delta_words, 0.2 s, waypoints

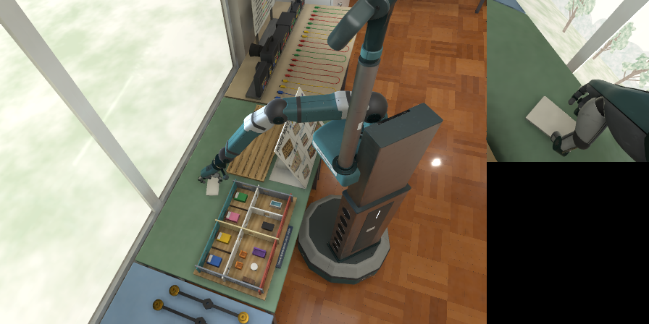R -337 1383 847, 0 100 -2, -100 0 5, 43, tips 15 7 118, 15 86 119, 6 44 75. Base. Camera 2203, -10 82 57, 99 12 0

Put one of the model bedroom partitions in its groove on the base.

R down 19 away 2 ccw 1t500500500i500500500m500500500
